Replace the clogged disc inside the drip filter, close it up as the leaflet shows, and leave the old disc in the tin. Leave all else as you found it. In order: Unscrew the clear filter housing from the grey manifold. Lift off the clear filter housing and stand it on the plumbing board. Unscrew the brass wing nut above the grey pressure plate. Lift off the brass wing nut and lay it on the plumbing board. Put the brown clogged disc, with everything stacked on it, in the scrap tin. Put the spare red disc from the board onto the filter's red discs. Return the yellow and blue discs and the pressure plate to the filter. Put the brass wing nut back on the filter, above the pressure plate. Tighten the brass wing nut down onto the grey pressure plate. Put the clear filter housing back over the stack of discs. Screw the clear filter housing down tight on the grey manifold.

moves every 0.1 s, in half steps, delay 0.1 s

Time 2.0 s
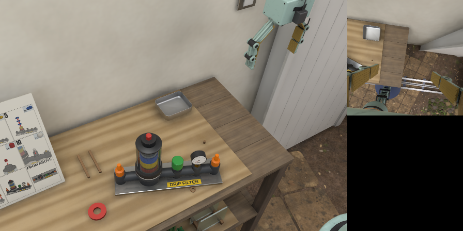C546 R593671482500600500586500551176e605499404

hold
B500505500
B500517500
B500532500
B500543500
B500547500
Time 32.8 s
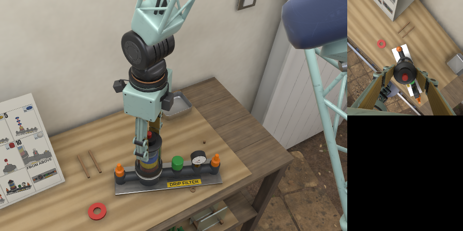C546 R494690404500600500534500594075e533500367

R500500500500500500490
R499500502500484500490
R499498502500452500500
R499498502500428500500
R500498500502420501500
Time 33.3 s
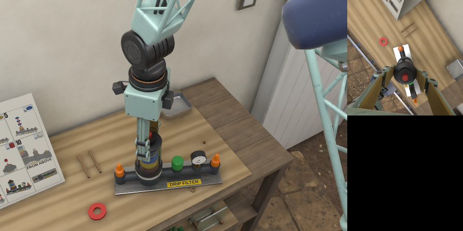C546 R494690404500600500519500598074e533500367

R499498502502420501500
R499498502500420500500
R499498502500420500500
R499498502500420500500
R499498502500420500500
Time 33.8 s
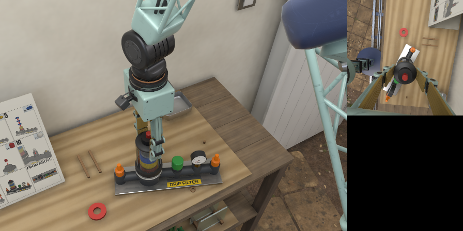C546 R494690404500600500446500584074e533500367

R499498502500420500500
R499498502500420500500
R499498502500420500500
R500498500502420501500
R500498500502420501500
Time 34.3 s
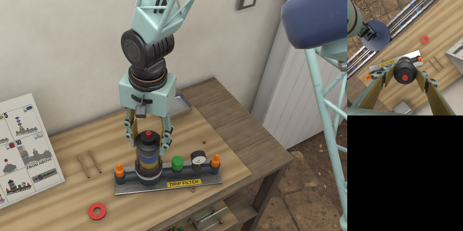C546 R494690404501600499403501524074e533500367

R500496500502422501500
R499496502500422500500
R500494500500422500500
R500496500500442500500
R500498500500474500500
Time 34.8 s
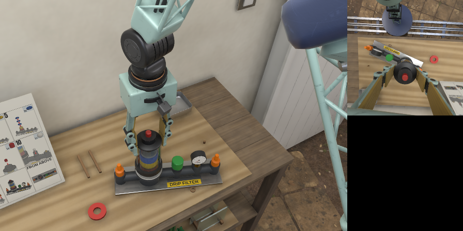C546 R494689404500600500413500451074e534500367

R500500500
hold
hold
R500490500500504500500
R500474500500510500500
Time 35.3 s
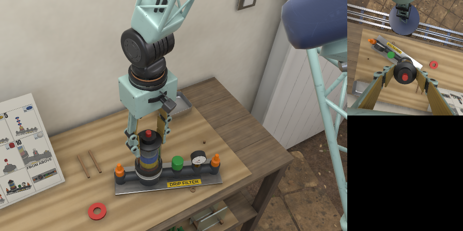C546 R494689404500600500419500441074e534500367

R500450500500524500500
R500426500500538500500
R500412500500546500500
R500410500500550500500
R500426500498554499500
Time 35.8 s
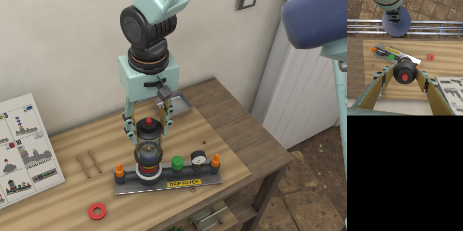C546 R494674404500600501407500464074e543492357

R499444502498558499500
R483464516498560499500
R464478532498560499500
R437500553500562500500
R417522571500562500500
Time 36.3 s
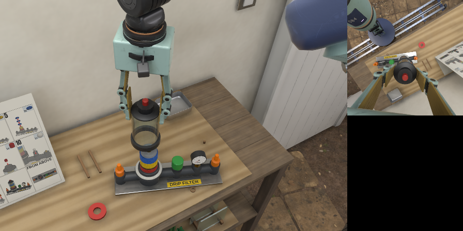C546 R491660407500600500402500519074e549489352

R407546579502562501500
R410568578503562502500
R423590568504560505500
R438606556506558506500
R454616540506556506500
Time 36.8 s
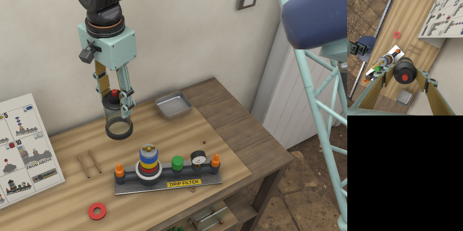C546 R469674426503600497429504570074e527506372

R470618526507554504500
R483604516507550504500
R491584506505544503500
R500558500502532504500
R500540500502516504500
